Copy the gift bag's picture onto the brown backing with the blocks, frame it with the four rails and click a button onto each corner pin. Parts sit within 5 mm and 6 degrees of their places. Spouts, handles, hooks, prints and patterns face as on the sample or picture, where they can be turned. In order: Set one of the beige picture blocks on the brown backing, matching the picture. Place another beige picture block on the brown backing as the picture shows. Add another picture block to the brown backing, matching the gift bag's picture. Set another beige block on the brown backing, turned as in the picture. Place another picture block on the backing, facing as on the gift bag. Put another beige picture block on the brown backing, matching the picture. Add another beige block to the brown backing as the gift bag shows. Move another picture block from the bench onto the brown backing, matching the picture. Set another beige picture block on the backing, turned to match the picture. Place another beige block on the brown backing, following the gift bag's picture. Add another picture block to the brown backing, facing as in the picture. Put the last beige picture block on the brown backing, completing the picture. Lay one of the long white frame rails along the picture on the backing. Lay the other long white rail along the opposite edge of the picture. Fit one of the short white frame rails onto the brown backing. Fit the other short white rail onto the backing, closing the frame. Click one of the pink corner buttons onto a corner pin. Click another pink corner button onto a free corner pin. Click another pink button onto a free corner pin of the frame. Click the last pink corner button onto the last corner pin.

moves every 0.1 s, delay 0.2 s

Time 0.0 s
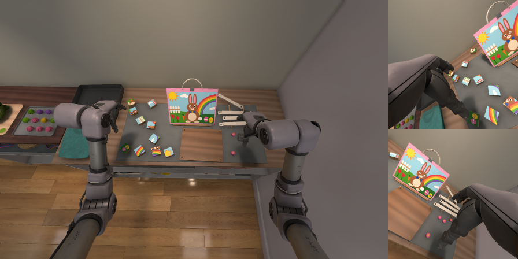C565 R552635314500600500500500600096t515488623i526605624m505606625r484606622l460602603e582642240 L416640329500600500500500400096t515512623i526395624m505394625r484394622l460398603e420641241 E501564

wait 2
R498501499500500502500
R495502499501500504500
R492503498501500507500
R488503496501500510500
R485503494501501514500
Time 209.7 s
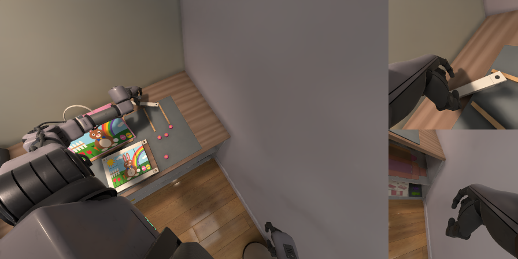C569 R581683201500600501515499599013t516527609i523566609m505544574r489540566l473538559e554605105 L414695374503600499508499400019t516477609i523430610m505457574r489460566l473462560e378616282 E541569

L501515499
hold
hold
L500500501
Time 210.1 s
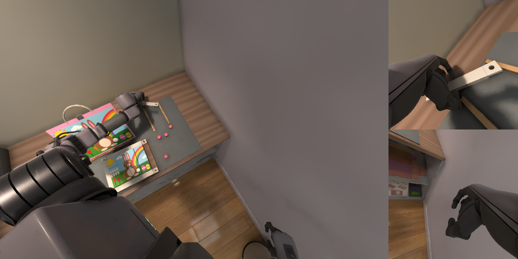C569 R581683201500600500515499599013t516527609i523566609m505544574r489540566l473538559e554605105 L415704373500600500509500400019t516477609i523430610m505457574r489460566l473462560e386627277 E541569

hold
L500500500
Lt500498500i500502500
Lt500495500i500505500
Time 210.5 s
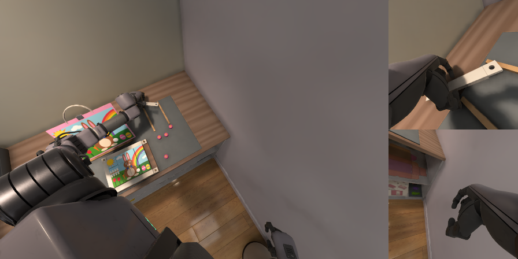C569 R581683201500600500515499599013t516527609i523566609m505544574r489540566l473538559e554605105 L415704373500600500509500400019t516477609i523430610m505457574r489460566l473462560e387628277 E541569

Li500505500
Li500505500
Li500505500
Li500505500
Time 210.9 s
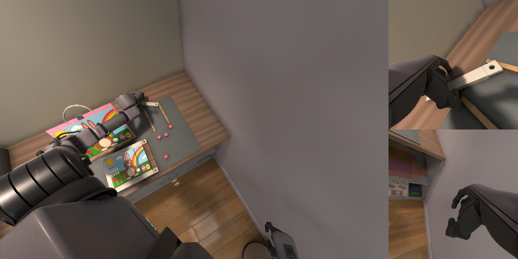C569 R581683201500600500515499599013t516527609i523566609m505544574r489540566l473538559e554605105 L415704373500600500509500400013t516473609i523434610m505457574r489460566l473462560e387627277 E541569

Lt500498500i500505500
Lt500500499i500502499r500500499l500500499
Lt501496498i500504497m500500498r500500498l500500498
Lt501493496i500507495m500500497r500500497l500500497
Lt501492497m500500497r500500497
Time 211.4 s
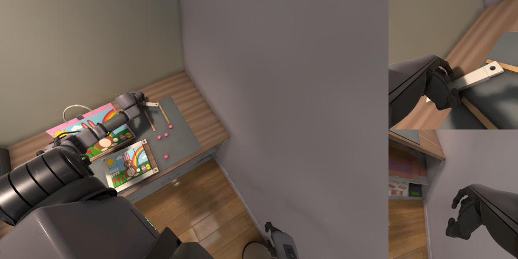C569 R581683201500600501515499599013t516527609i523566609m505544574r489540566l473538559e554605105 L415703373500600500509500400010t516473609i522438611m505457574r489460566l473462560e387627277 E541569

Lt500491497i499509496m500500497r500500497l500500498
L500498500m500500497r500500497l500500498
L500487500m500500497r500500497l500500498
L501474500t501491497m500500497r500500497l500500498
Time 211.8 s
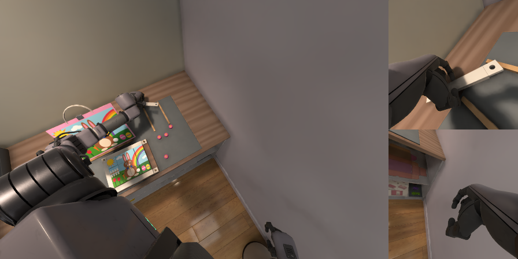C569 R581683201500600501515499599013t516527609i523566609m505544574r489540566l473538559e554605105 L415703373500600500509500400010t516473608i522438610m505456571r489460563l473462557e387627277 E541569

L505465498500503501500
L514464494500508501500m500500497r500499497l500499498
L532474485499517501500
L549485477498524501500m500500497l500499498
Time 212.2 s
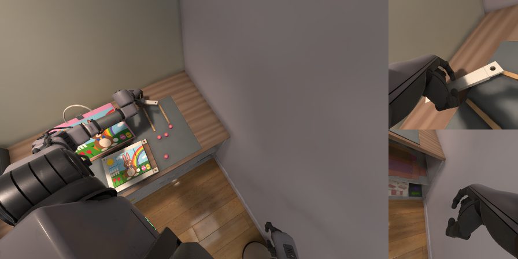C569 R581683201500600501515499599013t516527609i523566609m505544574r489540566l473538559e554605105 L415696373500600500509500400010t515473609i522439610m505456567r489460559l473462554e380620280 E541569

L558492473498528501500t502490497m500499498r500499499l500499498
L560493473498530501500
L560493473498531502500
L558494474498530502500t502491496m500499499r500499499l500499499
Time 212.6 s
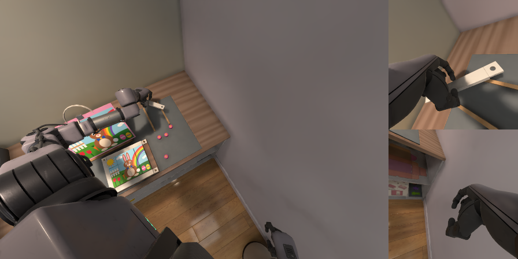C569 R581683201500600500515500599013t516527609i523566609m505544574r489540566l473538559e554605105 L433686365498600499478499403010t515473609i522439610m505456564r488459557l473461552e378617280 E541569

L560496473498530501500
L560499473498531501500
L560503473498531502500
L558505474498530502500
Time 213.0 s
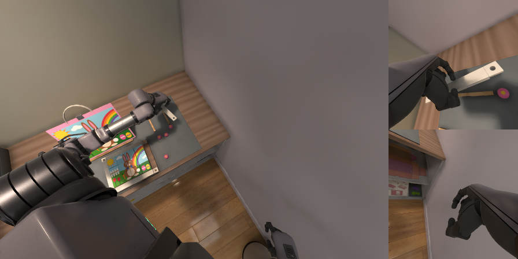C569 R581683201500600500515500599013t516527609i523566609m505544574r489540566l473538559e554605105 L458684354494600499439495421011t515473609i522439610m505455563r488458555l472460551e391632275 E541569

L557509474498529501500
L551510476498526501500
L543510480498522502500
L534509484499518501500
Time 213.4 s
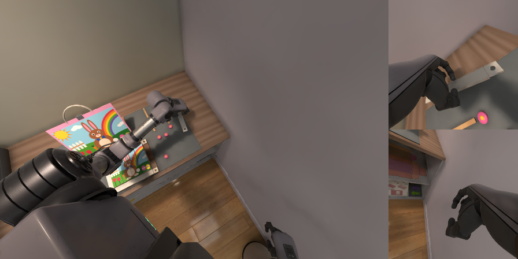C569 R581683201500600500515500599013t516527609i523566609m505544574r489540566l473538559e554606105 L483686343491600499411492455011t515473609i522439610m505455562r488457555l472460550e417647270 E541569

L519505492500510500500
hold
L499500500
L499500500499500500500
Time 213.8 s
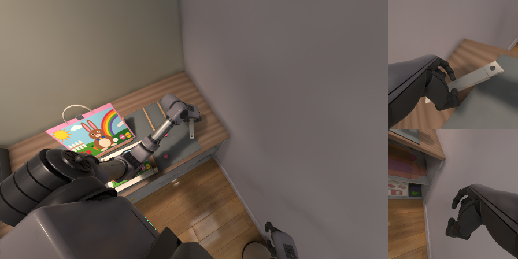C569 R581683201500600500515500599013t516527609i523566609m505544574r489540566l473538559e554605105 L497690337490600500403490478011t515473609i522439610m505455562r488457555l472460550e435650267 E541569

hold
hold
hold
hold
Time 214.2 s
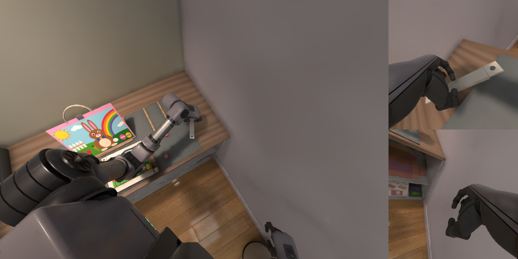C569 R581683201500600500515499599013t516527609i523566609m505544574r489540566l473538559e554605105 L497690337490599500403490480011t515473609i522439610m505455562r488457555l472460550e435650268 E541569

B498499504
B492495515
B483488530
Lt503490496 B475482545
B469477558
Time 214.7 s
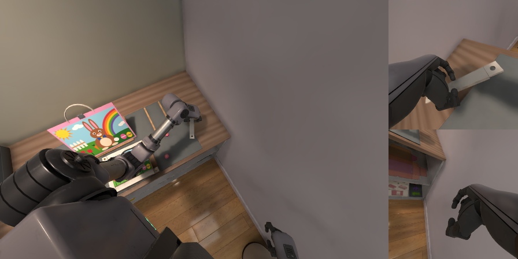C569 R581683201500600501515499599013t516527609i523566609m505544574r489540566l473538559e554605105 L497689337490599500403490479011t515473609i522439610m505455562r488457555l472460550e435650268 E541569

B465473567
B462470573
B462471572
B463471571
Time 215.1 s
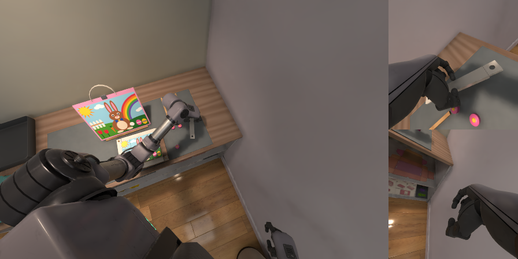C569 R581683201500600500515500599013t516527609i523566609m505544574r489540566l473538559e556605105 L497689337490599500403490479011t515473609i522439610m505455562r488457555l472460550e433650264 E541569

B467475563
B472478554
B479484540
B487490525
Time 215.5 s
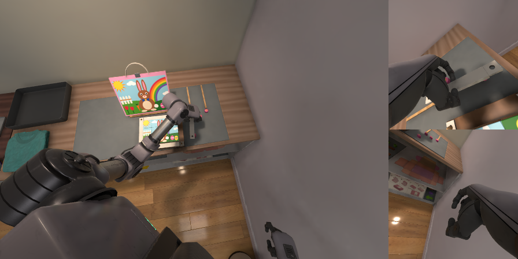C569 R581683201500600500515500599013t516527609i523566609m505544574r489540566l473538559e554605105 L497690337490600499403490479011t515473609i522439610m505455562r488457555l472460550e435650268 E541569

hold
hold
hold
hold
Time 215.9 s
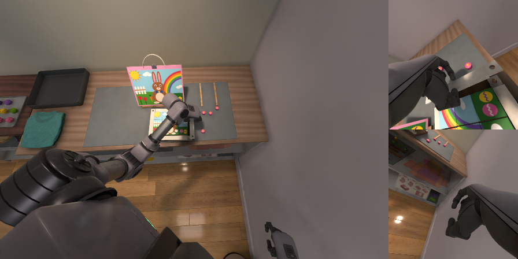C569 R581683201500600500515500599013t516527609i523566609m505544574r489540566l473538559e554605105 L497690337490600500403490479011t515473609i522439610m505455562r488457555l472460550e435650268 E541569

hold
hold
L495505502500501501500
L491510503500503502500
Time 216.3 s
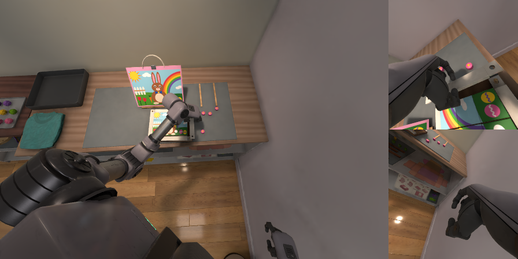C569 R581683201500600500515500599013t516527609i523566609m505544574r489540566l473538559e554605105 L497690337490599500403490480011t515473609i522439610m505455562r488457555l472460550e435650268 E541569

L492513503
L497511501
L499508500
L498506500
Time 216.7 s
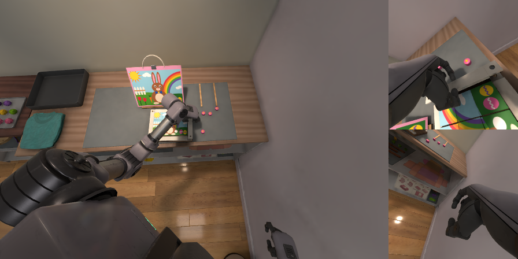C569 R581683201500600501515499599013t516527609i523566609m505544574r489540566l473538559e554605105 L495693338488599500402488482011t515473609i522439610m505455562r488457555l472460550e433650269 E541569

L497506500
L499506500
L500504500
hold
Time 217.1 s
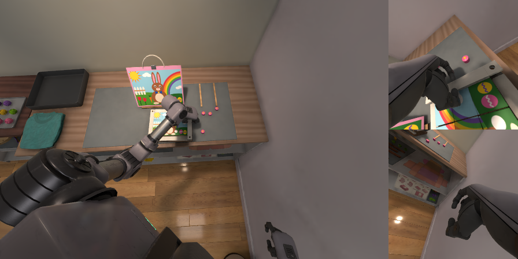C569 R581683201500600501515499599013t516527609i523566609m505544574r489540566l473538559e554605105 L494696338488599500402488482011t515473609i522439610m505455562r488457555l472460550e433650268 E541569

hold
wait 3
L501500500
hold
hold
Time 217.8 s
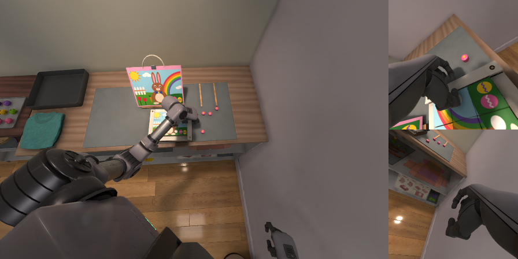C569 R581683201500600501515499599013t516527609i523566609m505544574r489540566l473538559e554605105 L494697338488599500402488482011t515473609i522439610m505455562r488457555l472460550e433650268 E541569

hold
Lt502493497i499507497
Lt501497499i500502499
Lt500501500i500499500
hold
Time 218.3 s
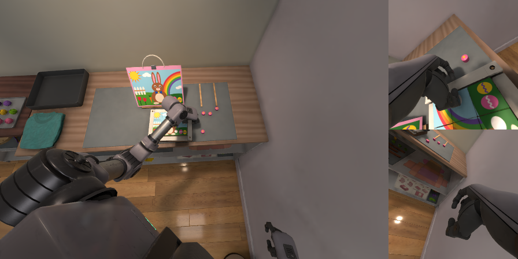C569 R581683201500600501515499599013t516527609i523566609m505544574r489540566l473538559e554605105 L494697338488599500402488482011t515473609i522439610m505455562r488457555l472460550e433650268 E541569

Lt500502500i500499500
Lt500503500i500495500m500501503r500501503l500501503
Lt500501500i500496500m500502507r500501505l500501504
L500498501t500499500m500502507r500501505l500501504
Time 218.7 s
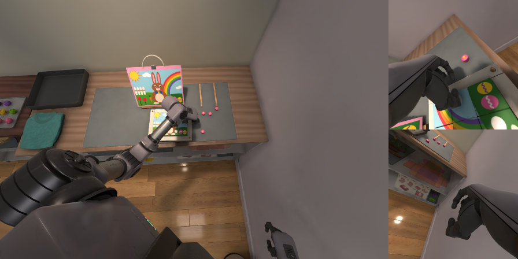C569 R581683201500600501515499599013t516527609i523566609m505544574r489540566l473538559e554605105 L494697338488599500402488482013t515474609i522437610m505455562r488457555l472460550e433650268 E541569

L500492501m500501507r500501506l500501505
L499485500501500500500m500500505r500501505l500501504
L499480500r500501504l500501504
L499480499
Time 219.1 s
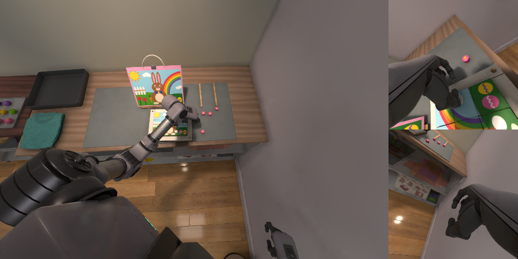C569 R581683201500600501515499599013t516527609i523566609m505544574r489540566l473538559e554605105 L494695338488599500402488482013t515474609i523434610m505457571r489459563l473462557e433650268 E541569

L501487500m500500501r500500501
Lr500500501
L500500500
hold
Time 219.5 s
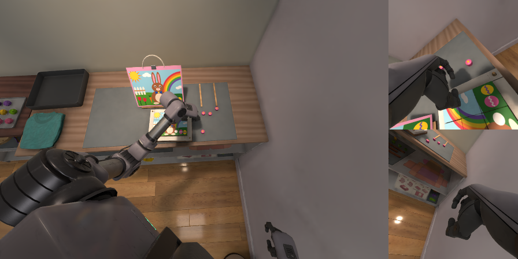C569 R581683201500600501515499599013t516527609i523566609m505544574r489540566l473538559e554605105 L494688338488599501402489482013t515474609i523434610m505457574r489460565l473462559e432650269 E541569

hold
Lt500502503i500496505m500500504
Lt499512512i501484514m500495523
Lt499527515i502470514m500472543
Lt500533510i503471508m500448543
Lt501525502i502479500m500446525
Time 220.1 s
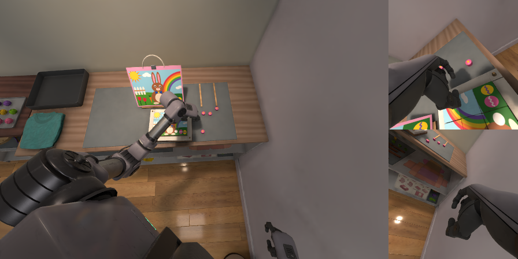C569 R581683201500600500515499599013t516527609i523566609m505544574r489540566l473538559e554605105 L494688338488599501402488482020t515477614i523427618m505457582r489460566l473462559e432650269 E541569

Lm500467506
Lt500505499m500484500
hold
Lt500496501i500501500m500502500
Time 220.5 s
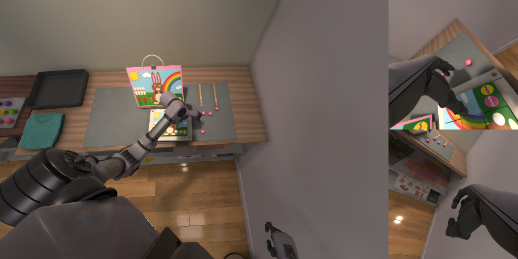C569 R581683201500600501515499599013t516527609i523566609m505544574r489540566l473538559e554605105 L494688338488599501402488482096t515510624i526396625m505400625r489460566l473462559e432650269 E541569

L507498497500499498500t500491501i500504500m500508500
L518496492500497497500t500489501i499506500m500511500
L528495487500495495500t500489500i499506499m500511500
L535494484500494494500t500489500i499506498m500511500
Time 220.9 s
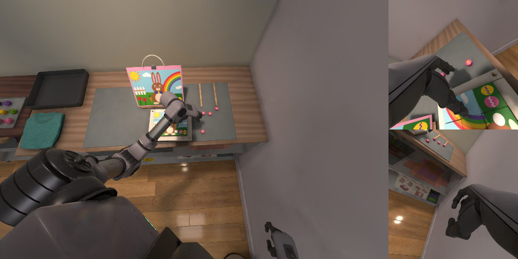C569 R581683201500600501515499599013t516527609i523566609m505544574r489540566l473538559e554605105 L495688337489599501402489481092t515507624i525401626m505399625r489460566l473462559e432650269 E541569

L533497485499494494500t500489500i499507499m500511500
L529501487499495495500t500489500i499508500m500510500
L518503491500496496500t500489500i499509500m500510500
L508501496t500489500i499510500m500511500
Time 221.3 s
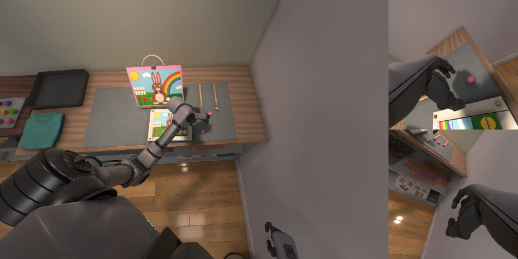C569 R581683201500600500515500599013t516527609i523566609m505544574r489540566l473538559e554605105 L508686332497600500404497474067t515493624i525409625m505413625r489460566l473462559e444651261 E541569

Lt500491500i499511500m500506500
Lt500498500i499511500m500505500
Lt500498500i500505500m500503500
L500503499t500501500m500500501
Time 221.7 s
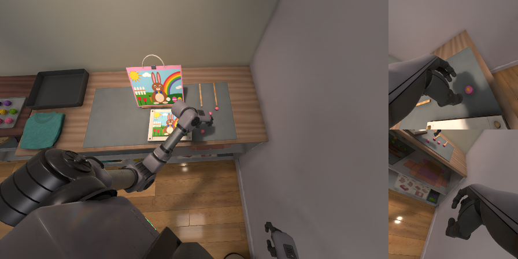C569 R581683201500600500515499599013t516527609i523566609m505544574r489540566l473538559e554605105 L513687329500600499405500470041t515480624i523422625m505426625r489460566l473462559e448652257 E541569

L500512495t500496500i500501500m500502500r500500499
L501520491t500499500i500502500m500501500r500501500
L500525490t500497500m500502500r500501500
L501524492t499500500m500500499r500500501
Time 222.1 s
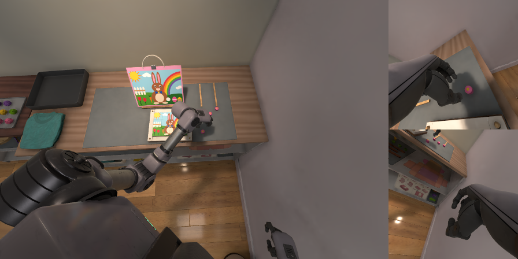C569 R581683201500600501515499599013t516527609i523566609m505544574r489540566l473538559e554605105 L513689329501600500405500470036t515479624i523427625m505428626r489460566l473462559e448652256 E541569

L501523496m500501500r500499500
L500519498m500499500
L499510500m500500501
L499503500501500501500t501500500
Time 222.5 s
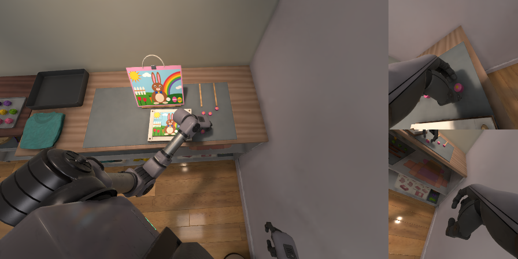C569 R581683201500600500515500599013t516527609i523566609m505544574r489540566l473538559e554605105 L514699326500600499404500470033t515477624i523429625m505429625r489460566l473462559e448652252 E541569

hold
L501500500500500500500
Lm500500499
hold
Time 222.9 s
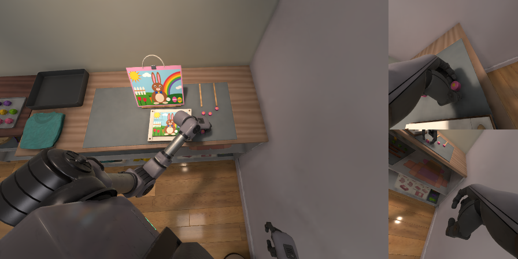C569 R581683201500600500515499599013t516527609i523566609m505544574r489540566l473538559e554605105 L513701326500600500405500470033t515477624i523429625m505429626r489460566l473462559e448652252 E541569

Lt500497500i500502500m500503500
Lt500495500i500505500m500504500
Lt500495500m500505500
Lt500495500i500505500m500505500
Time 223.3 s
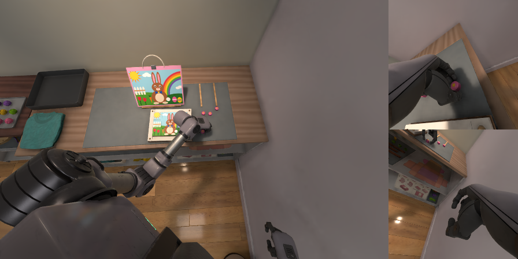C569 R581683201500600501515499599013t516527609i523566609m505544574r489540566l473538559e554605105 L513701326500600500405500470030t515476624i523430625m505431625r489460566l473462559e448652252 E541569

Lt500495500i500505500m500505500
Li500505500m500505500
Lt499500500i500501500m500505500
Lt500499500i500501500m500501500
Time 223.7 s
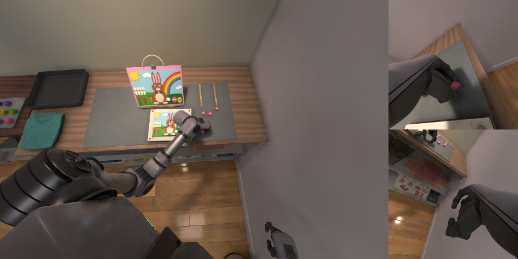C569 R581683201500600501515499599013t516527609i523566609m505544574r489540566l473538559e554605105 L513701326500600500405500470019t515471625i522436626m505437625r489460566l473462559e448652252 E541569

Lt500494498i500503499m500501499
Lt501489497i500505498m500502498r500500497l500500497
L500496500t501491498i500504499
L500485500i500504499m500504499r500500497
